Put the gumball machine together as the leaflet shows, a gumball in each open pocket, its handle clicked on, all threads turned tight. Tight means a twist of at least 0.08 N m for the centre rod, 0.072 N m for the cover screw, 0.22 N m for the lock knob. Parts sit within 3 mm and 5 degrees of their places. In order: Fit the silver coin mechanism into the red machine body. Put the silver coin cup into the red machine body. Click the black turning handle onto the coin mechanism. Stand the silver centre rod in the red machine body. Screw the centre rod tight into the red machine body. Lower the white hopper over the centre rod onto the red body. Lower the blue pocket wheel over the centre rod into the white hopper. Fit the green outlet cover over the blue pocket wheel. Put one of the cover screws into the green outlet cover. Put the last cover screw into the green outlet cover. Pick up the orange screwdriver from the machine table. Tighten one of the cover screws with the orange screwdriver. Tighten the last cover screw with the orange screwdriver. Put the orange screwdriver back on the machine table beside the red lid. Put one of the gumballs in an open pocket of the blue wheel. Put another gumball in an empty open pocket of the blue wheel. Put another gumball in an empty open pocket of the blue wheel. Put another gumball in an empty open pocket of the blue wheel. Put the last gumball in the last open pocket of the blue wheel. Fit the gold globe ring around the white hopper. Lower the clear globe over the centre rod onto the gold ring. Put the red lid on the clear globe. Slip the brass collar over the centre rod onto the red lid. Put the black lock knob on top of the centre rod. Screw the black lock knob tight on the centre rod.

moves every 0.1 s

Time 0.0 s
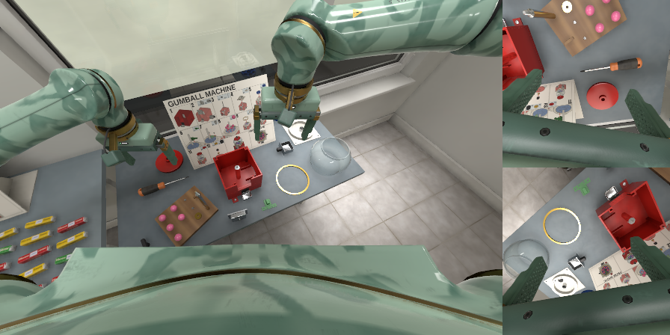C560 R522581321500600500400500500110e592513303 L434596312501600500400501499110e377550268 E500560

hold
B498498503
B495492512
B490483525
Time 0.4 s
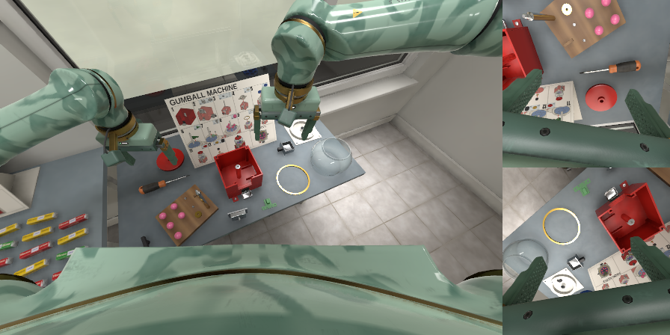C560 R522581321500600500400500500110e592513303 L434596312501600500400501499110e377550270 E500560

R502499498 B485475537
L502498498 B480468546
B477462554
B475458560
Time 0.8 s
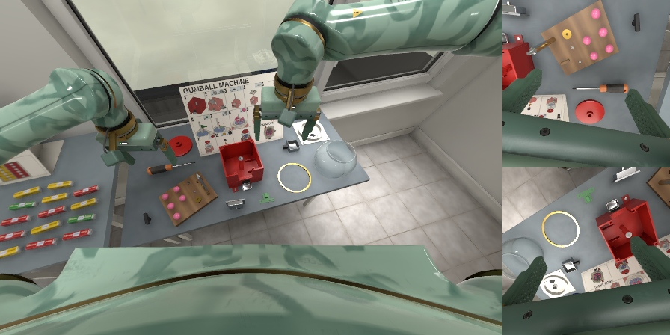C560 R522581321500600500400500500110e592513303 L434596312501600500400501499110e377550268 E500560

B475457562
B476458561
B477460558
B478464552
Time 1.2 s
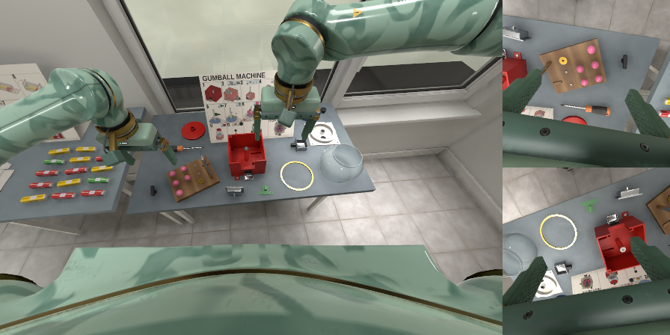C560 R522581321500600500400500500110e591513303 L434596312501600500400501499110e376550272 E500560

B481470543
B486478532
L499501501 B492486520
hold
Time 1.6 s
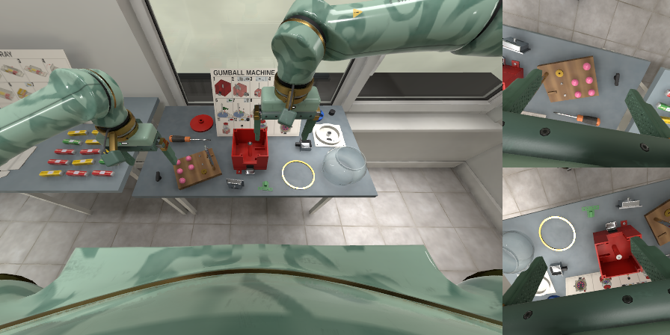C560 R522581321500600500400500500110e591513304 L434596313501600501400501499110e376550269 E500560

hold
hold
hold
hold
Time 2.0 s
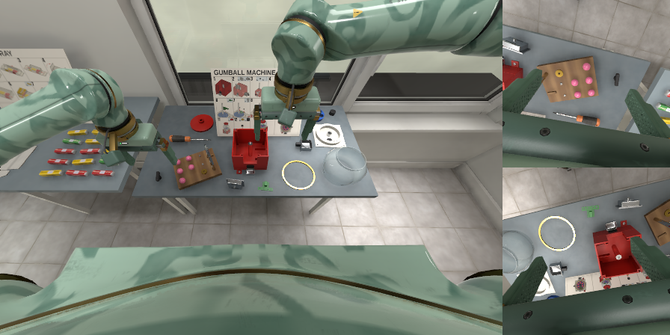C560 R522581321500600500400500500110e592513303 L434596312501600500400501499110e377550268 E500560

hold
hold
hold
hold
hold
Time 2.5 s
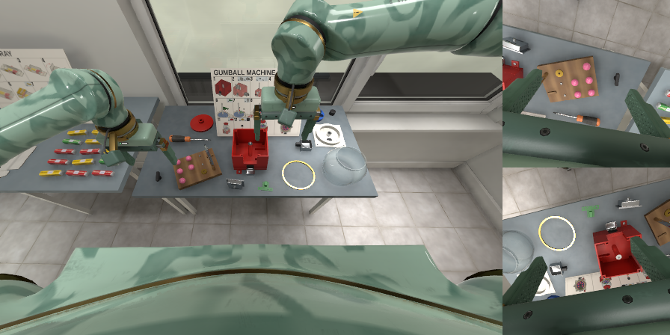C560 R522581321500600500400500500110e592513303 L434596312501600500400501499110e377550268 E500560

R500503500 L500503500
R500509500e500507502 L500509500e498500502
R500517500e500514503 L500517500e496504504
R500525500e500520505 L500524500e496511504
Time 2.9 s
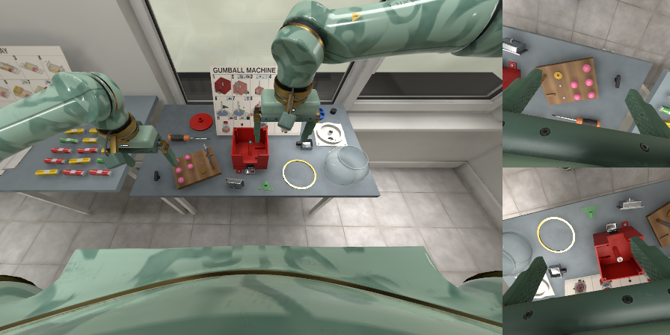C560 R522582320500600500400500500110e591511303 L434597311501600500400501499110e376547268 E500560

R500528501e500523506 L500527500499500500500e497516503
R500522500e500520505 L500522499e498515503
R500519499499500500500e501518505 L500519499e497515503
R501519499e501519505 L500520499e497517503
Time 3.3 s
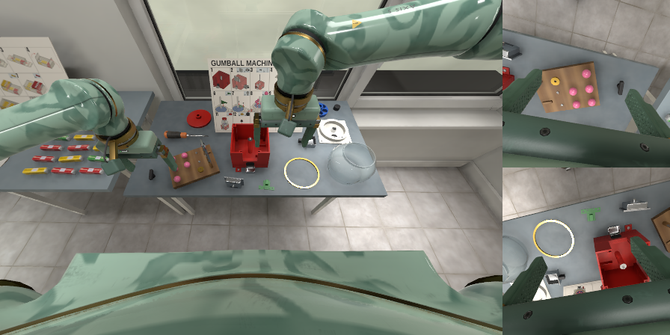C560 R522583317500600499400500500110e592511302 L434598308501600500400501498110e375545266 E500560

R501522500500500500500e501521506 L500522500e497519503
R500520500e501521506 L500521500e497518503
R500520499e501521506 L500520499e497518503
R500518499e501519506 L500518499e497517503
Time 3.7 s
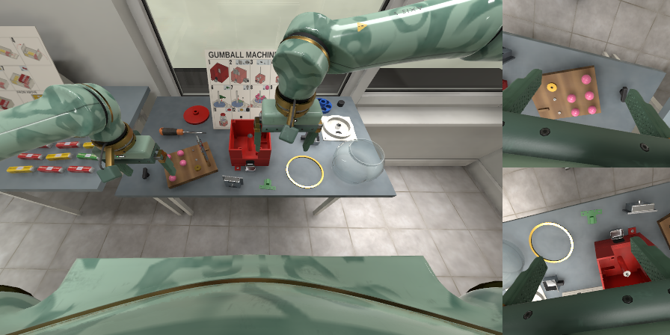C560 R522582313500600499400500500110e592511301 L434598304501600500400501498110e374543264 E500560

R500514499e501515505 L500513500e497515503
R500506499e501508503 L500506499501500500500e498508502
hold
hold
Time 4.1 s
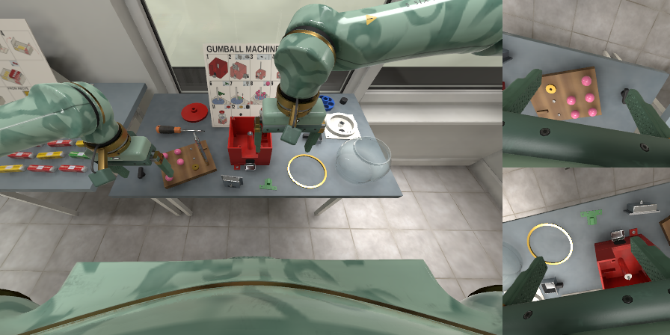C560 R522580311500600500400500500110e593510300 L434595302501600501400501498110e373542262 E500560

hold
hold
hold
R500500499
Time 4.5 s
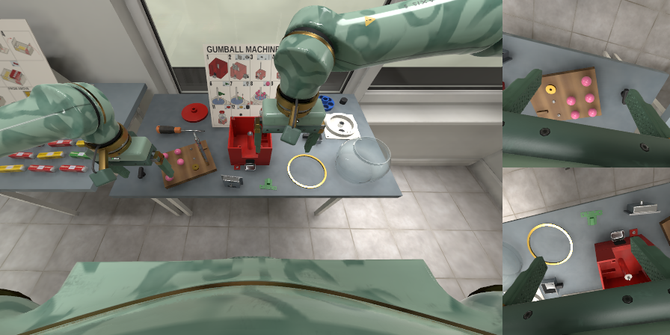C560 R522580311500600499400500500110e593510300 L434595302501600501400501498110e373542262 E500560

R498500497499501502500
R496500494497502504500
R493500492495502506500e504503499
R491499490493503508500e505501498
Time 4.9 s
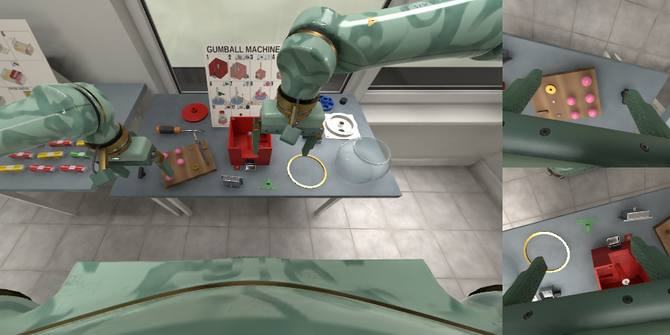C560 R520580309494600495400494502110e594512300 L434596302501600501400501498110e373542263 E500560

R488498488490505510500e507504498
R485497486488507512500e509507498
R482494486487508515500e511509497
R479490486485510517500e511511497
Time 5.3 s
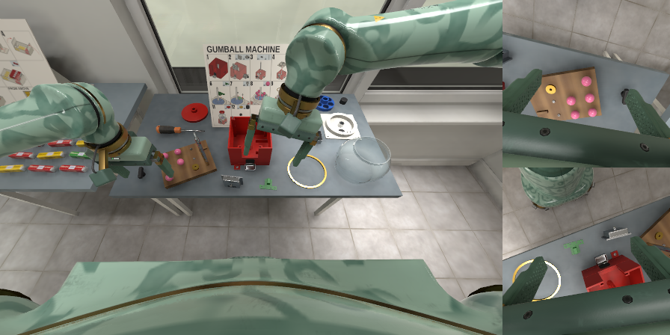C560 R514579304477596482403480513110e597514299 L434595302501600501400501498110e373542262 E500560

R476486487483513519500e513511496
R475481491482516520500e515514495
R474475496481518522500e515514494
R474469502480521524500e517513492
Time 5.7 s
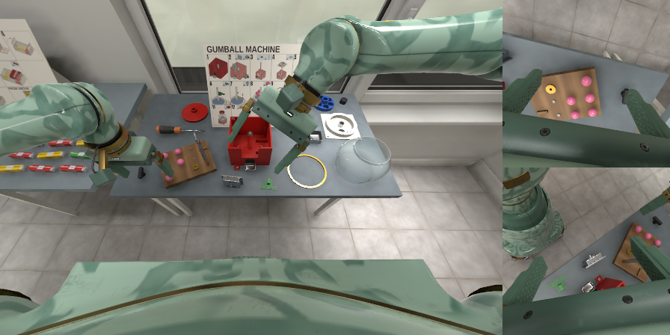C560 R503570300443575467420459544110e602518297 L434595302501600501400501498110e373542263 E500560

R476465510478524525500e518514491
R480462520477527525500e519517490
R486460532475530525500e519518489
R493460543474533524500e518516488
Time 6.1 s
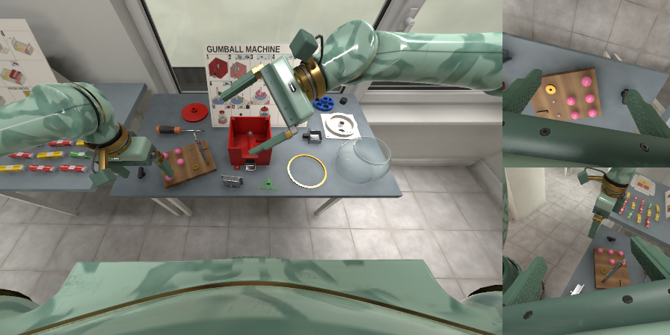C560 R495554310411540478461460583110e609524293 L434595302501600501400501498110e373542262 E500560

R504464554473535523500e518515487
R515470563472538522500e519516485
R528480569471539520500e519516484
R540489573470540518500e518514483
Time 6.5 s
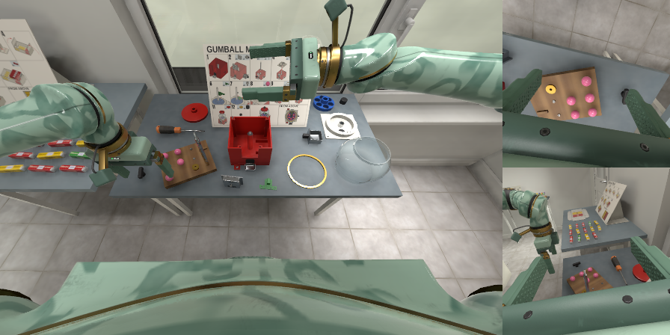C560 R503544336402511519519494598110e617529288 L434595302501600501400501498110e373542262 E500560

R551500572469541515500
R557509567470541512500
R559516557473538509500e513509486
R556518546476534505500e509505490
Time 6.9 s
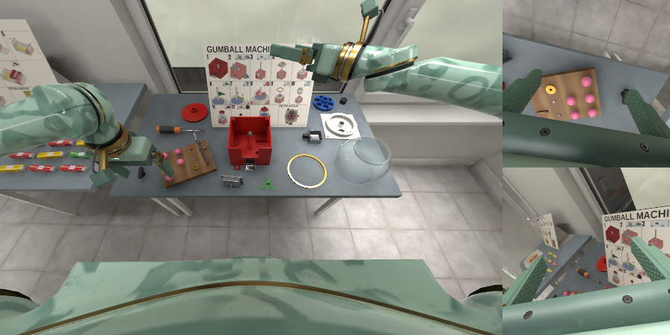C560 R526548362424514564564536568110e623532281 L434595302501600501400501498110e373542262 E500560

R549519535479529499500e505500494 L500499500
R541514524481525494500e500495499
R530510513484518489500e498492502
R522508504485513485500e496488505
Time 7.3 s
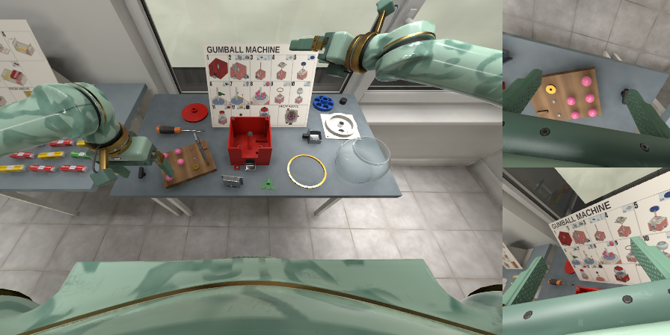C560 R542554371450538577584542534110e624532280 L434596303501600501400501498110e373542263 E500560

R516506496485507483500e495486506
R515506488484504481500e496486505
R518507482483501481500e497487503
R523511478482500481500e499487500
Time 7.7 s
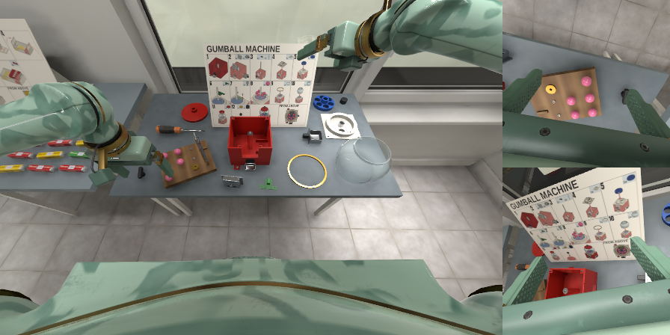C560 R549557366467566567594525522110e622526282 L434595302501600501400501498110e373542263 E500560

R528513475481499483500e500488498
R531515473481499484500e503493496
R533515472481500486500e504497495
R533514473482500488500
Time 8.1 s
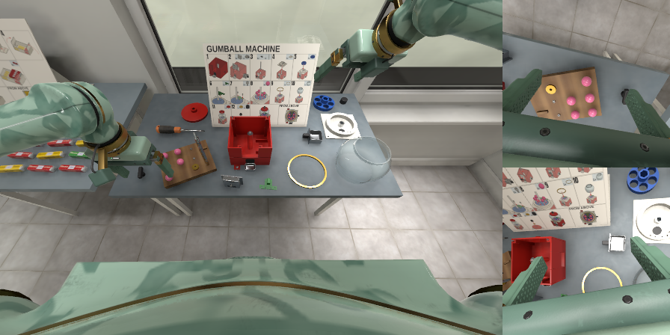C560 R562563355482587547598510518110e624523280 L434595302501600501400501498110e373542262 E500560

R532512474484500490500
R529511475485500491500
R526508478487500493500e504502495
R521506481489500494500
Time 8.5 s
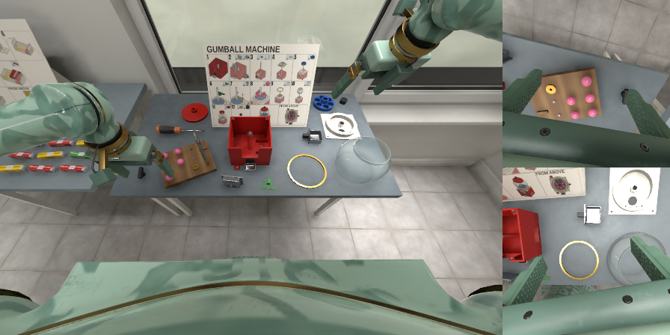C560 R572567346491595531598503517110e626522277 L434595302501600501400501498110e373542263 E500560

R518505484491500496500
R513502489494500497500
R508502493496500498500
R504501496497500498500
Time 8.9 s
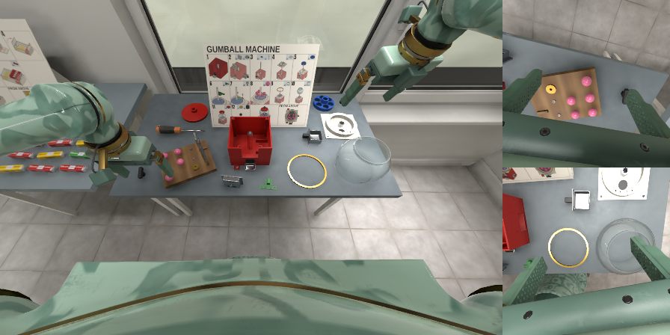C560 R577568341496598521598500517110e627522275 L434595302501600501400501498110e373542263 E500560

R502500498499500499500
hold
hold
hold
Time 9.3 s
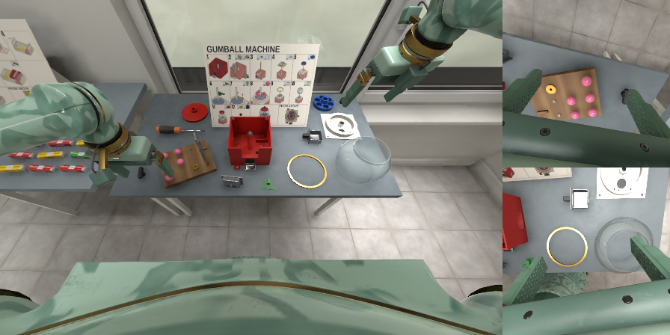C560 R578568341496598521598500517110e627522275 L434595302501600501400501498110e373542263 E500560

L512504501500510500460
L524507503500522500460
R500500500 L534510505500531500460
L539512506500536500468
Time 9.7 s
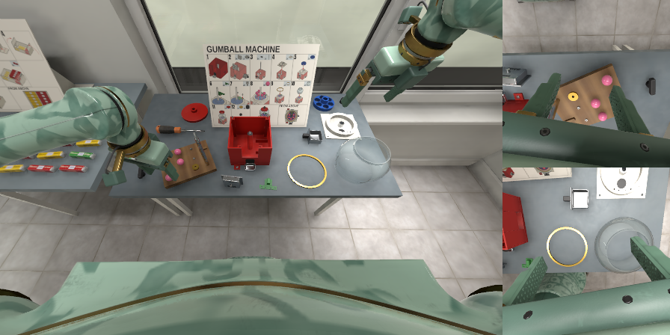C560 R578568341496598521598500517110e627522275 L445599304501600500405500531050e378546270 E500560

L542513506500538499500
L542513506500538499500
L542513506501538500500
L542514506501538500500
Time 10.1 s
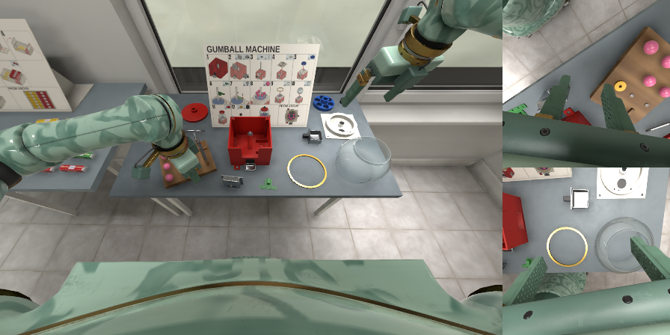C560 R578568341497598521598500517110e627522275 L462604307500600500436500577042e391554283 E500560

L541514506501538499500
L541514507500537499500e538523516
L541514507500537500500e540524513
L540513507501536500500
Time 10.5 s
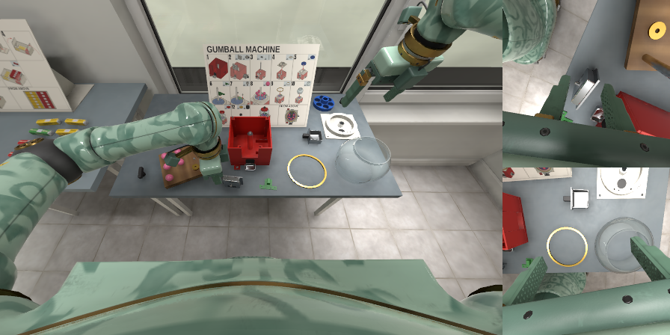C560 R578568341496598521598500517110e627522275 L479611310500600499485501599042e407564291 E500560

L534511506501531499500
L525508505501523499500
L513505503501513499500
L504501501
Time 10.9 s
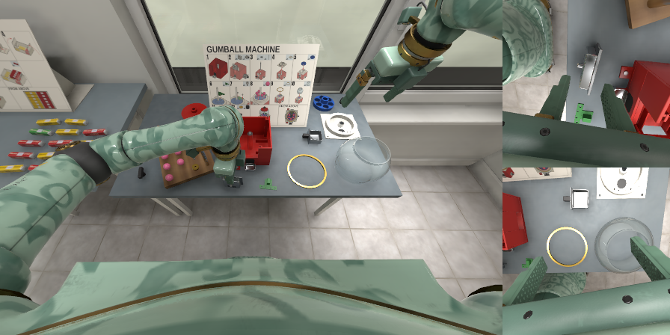C560 R578569341496598521598500517110e627522275 L488614312501600500513500599042e418568293 E500560

hold
hold
L497508501500499500500
L496516502
L496520501500499501500
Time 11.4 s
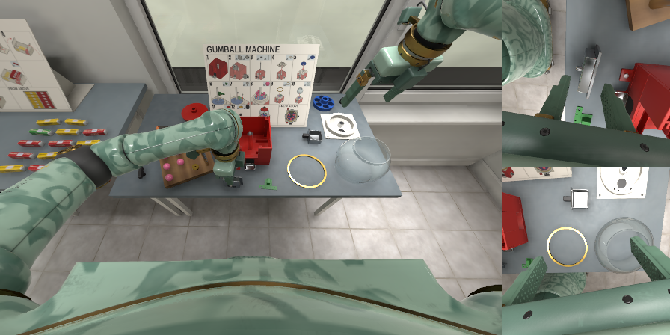C560 R578569341496598521598500517110e627522275 L487617312501600500512500599042e418571291 E500560

L497519501
L498517500
L499514500e501513491
L500508499e501509494
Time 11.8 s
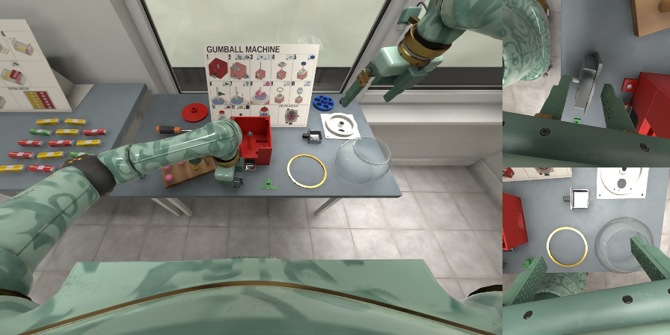C560 R578569341496598521598500517110e627522275 L486624313500600500512500599042e418575288 E500560

L500503499
L500500500
hold
hold
L500499500500500500460
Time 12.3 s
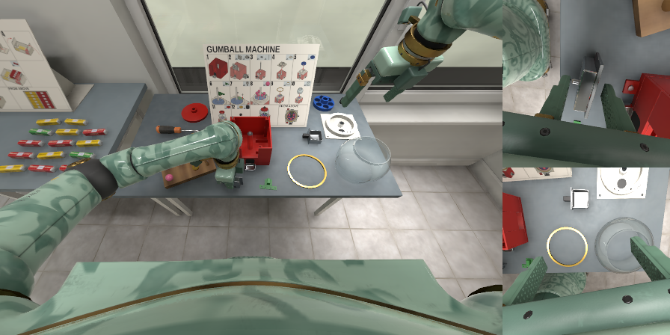C560 R578568341496598521598500517110e627522275 L486625312500600500512500599042e418576288 E500560

L500499500500500500460
L500499499500500500473
L500500499
hold
hold
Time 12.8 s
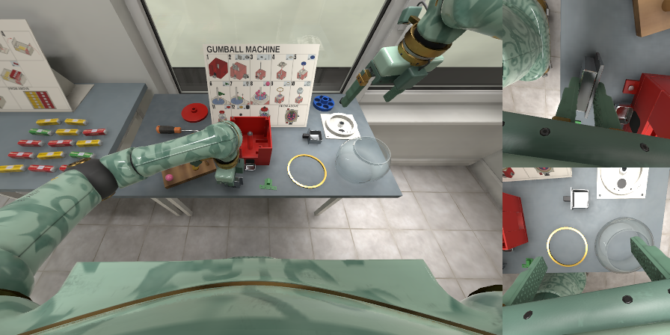C560 R578568341496598521598500517110e627522275 L486625312500600500512500599020e418576288 E500560

L500488500
L500476501
L504464506501499500500
L510459511500497500500
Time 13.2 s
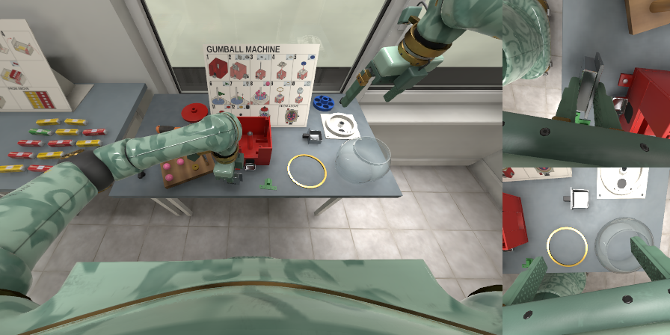C560 R578568341496598521598500517110e627522275 L487617313500600500511500599020e418571291 E500560

L517456520500496500500
L521457527500494500500
L525462532501494501500e530472520
L526469533501494500500
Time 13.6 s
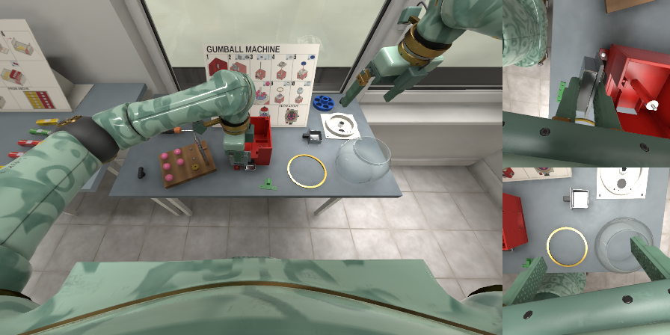C560 R578568341496598521598500517110e627522275 L495600323500600500504500600020e427558301 E500560

L522479530501495500500
L515490523501497500500
L508496513
hold
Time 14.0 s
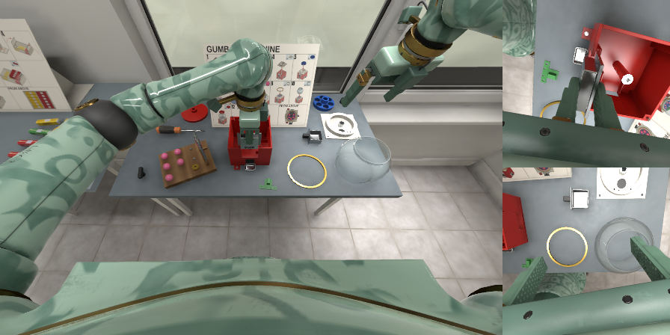C560 R578568341496598521599500517110e627522275 L502595333499600500499500600020e437553304 E500560

hold
hold
hold
hold
L500501500
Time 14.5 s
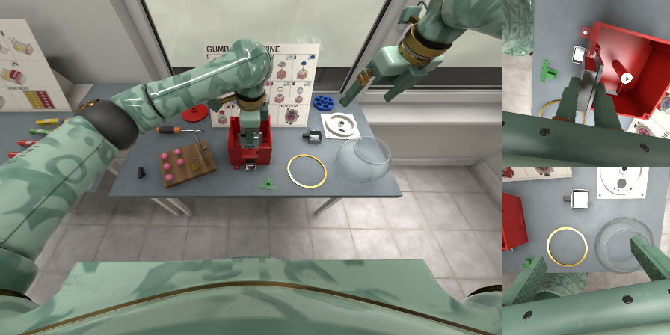C560 R578568341496598521598500517110e627522275 L502595333500600500499500600020e437553304 E500560

L500504499501499501500
L500505499
L500505498
L500504499
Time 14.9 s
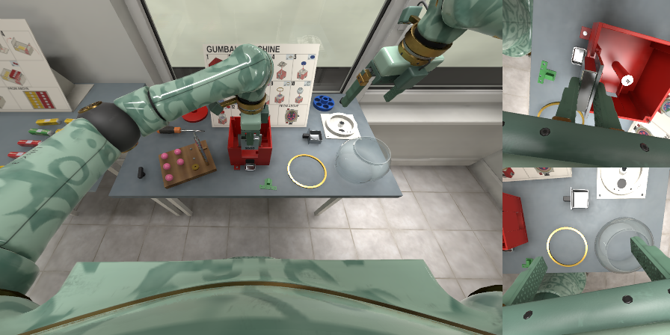C560 R578568341496598521598500517110e627522275 L502597333499600501498499600020e437554303 E500560

L500504499
L500505500
L500505499
L499505500
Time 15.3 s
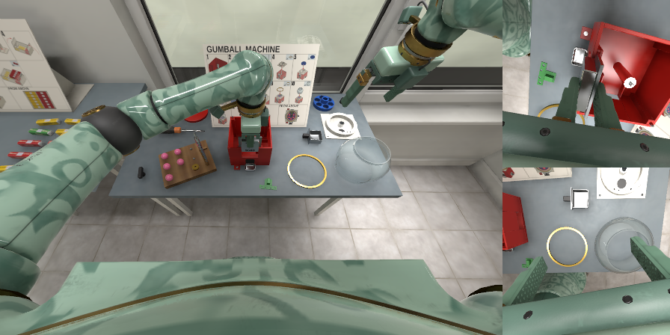C560 R578568341496598521598500517110e627522275 L502599333499600501498499600020e438556303 E500560

L500505500
L500505500
L500504500
L500504500
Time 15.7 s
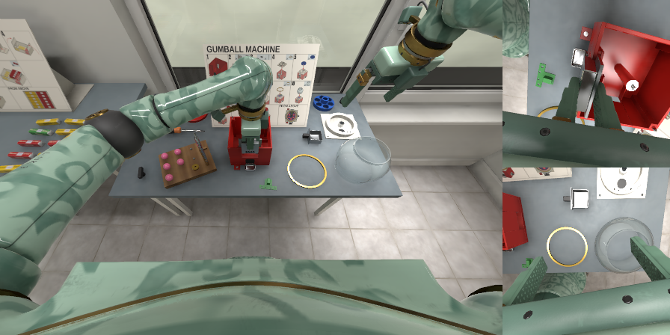C560 R578568341496598521598500517110e627522275 L502602333499600501498499600020e438557302 E500560

L500505500
L500505500
L500505500
L500504500
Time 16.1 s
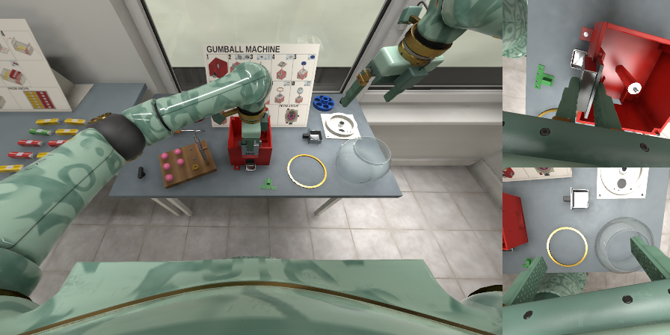C560 R578568341496598521598500517110e627522275 L502604333499600501498499600020e438559302 E500560

L500505500
L500505500
L500505500
L500505500
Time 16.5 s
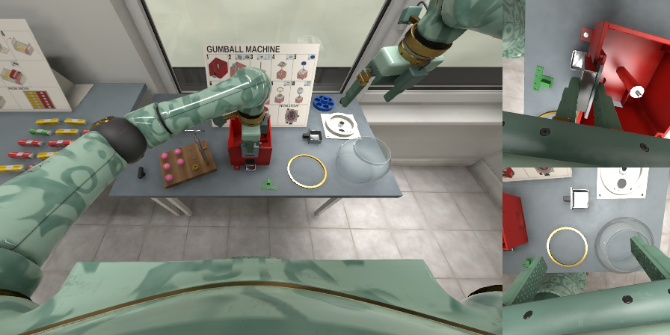C560 R578568341496598521598500517110e627522275 L502607333499600501498499600020e438560301 E500560

L500505500
L500505500
L500505499e501507497
L500505499
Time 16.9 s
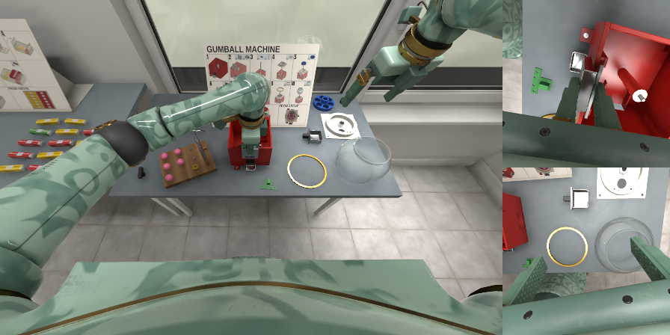C560 R578568341496598521598500517110e627522275 L502609333499600501498499600020e438563300 E500560

L500505499
L500504499
L500505499
L500504499
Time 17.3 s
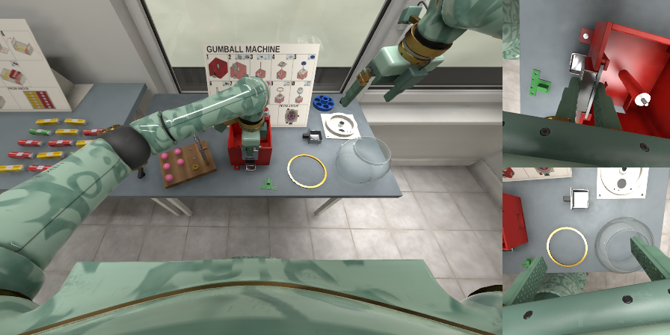C560 R578568341496598521598500517110e627522275 L502611333499600501499499600020e439564300 E500560

L500499499500500500500
hold
hold
hold
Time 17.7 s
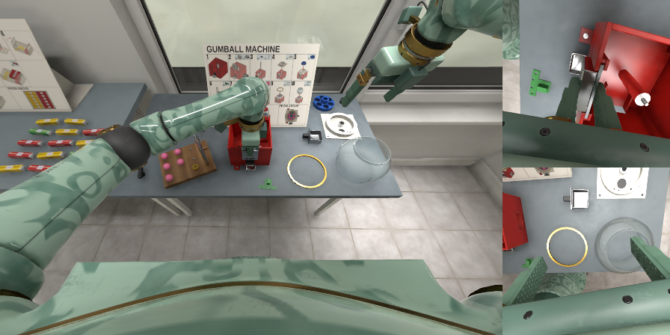C560 R578568341496598521598500517110e627522275 L502611333499600501499499600020e439564300 E500560

hold
hold
L500499499500500500510
hold
hold
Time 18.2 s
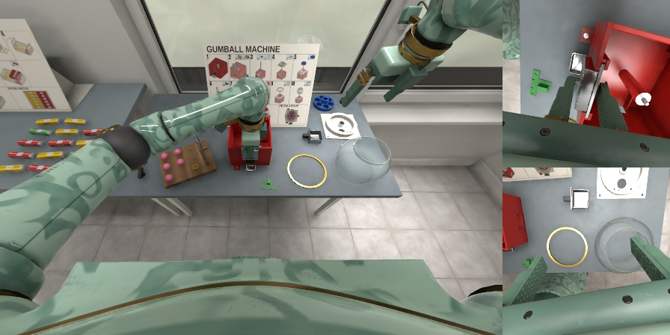C560 R578568341496598521598500517110e627522275 L502611333499600501499499600030e439564300 E500560

L500500500
R499501500500501500460 L500499500
R497510505501510500460 L500491500
R493521511501521499460 L499480500500500500510
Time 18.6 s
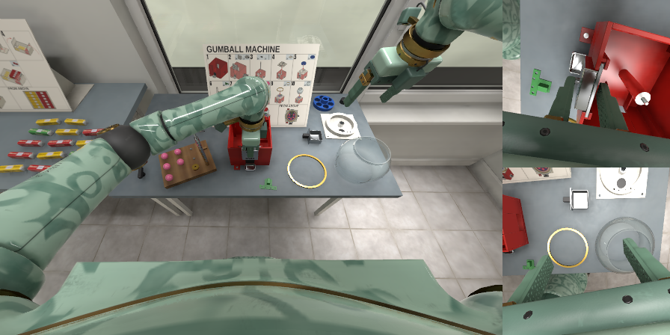C560 R577570341497598521599500512077e627523276 L502610333499600501499499600030e438563300 E500560

R490532517502532498460 L493471501501502501500
R488537520502537498466 L485466501501505501500
R487540520503540498500 L473463502500510502500
R487541520503541498500 L462462503500515503500
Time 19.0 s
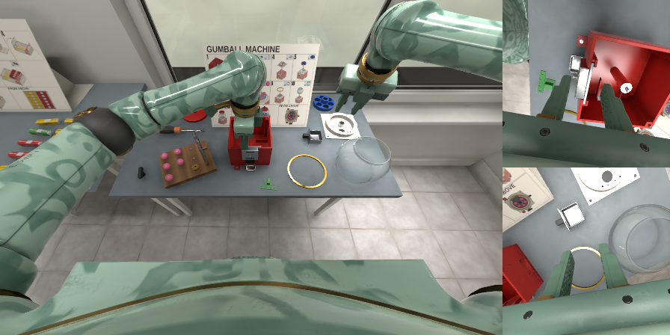C560 R573583348509597522595498470034e618525286 L498599333498600503504497600040e432554303 E500560

R487541519503541498500 L454465504501518504500
R487540519503541497500 L451468505501519504500e463483495
R487540519503541497500 L448472505501521504500e462488491
R486541519503540498500 L446476505501522504500e462491488
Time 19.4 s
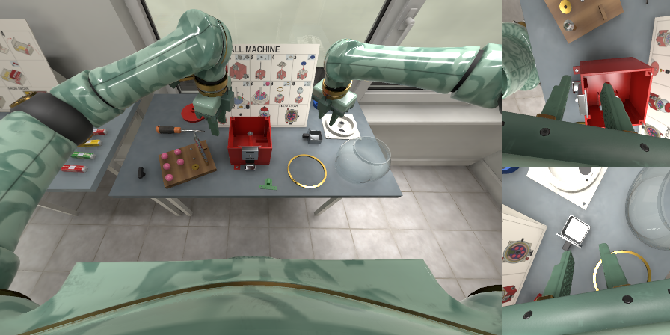C560 R568600356525596515562496422034e602531298 L480585335495600506529496596040e417547301 E500560

R486542519503541498500 L444483505501522505500e459492484
R486540518503540497500 L443490505501522505500e460495481
R488534515503534498500 L442497505501523505500
R490526512502527499500 L441502504501524505500
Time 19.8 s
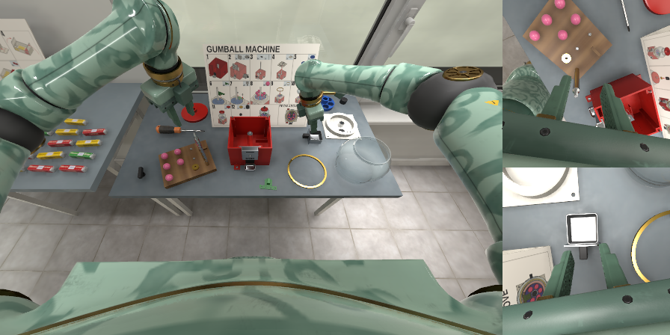C560 R562618364533594500505499400034e580541306 L454579337491599511562497579040e401546293 E500560

R495514507502515499500 L443505504502523504500e466510471
R498506502 L445506504502522504500e470511470
R500500500501501500500 L455505503501518504500e479512476
L467504502501513503500
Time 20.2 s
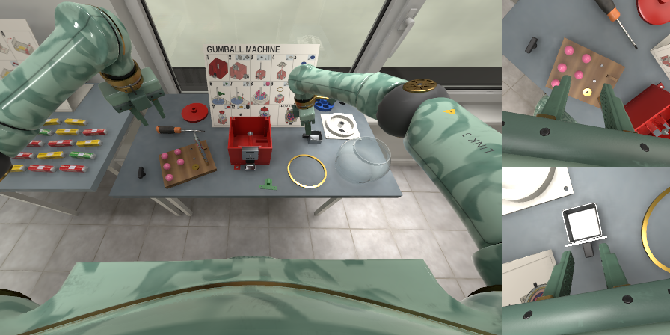C560 R561622366534594497491500400034e572546306 L432581340490598517583499556040e389551282 E500560

L482503502501507502500
hold
hold
hold
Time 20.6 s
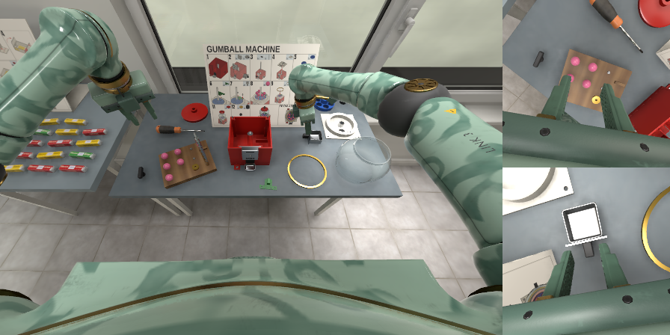C560 R561622366534594497491500400034e572545306 L427582340490598518586500551040e387553279 E500560

L500499499
R500500500
R500507499500499500500
R500514499
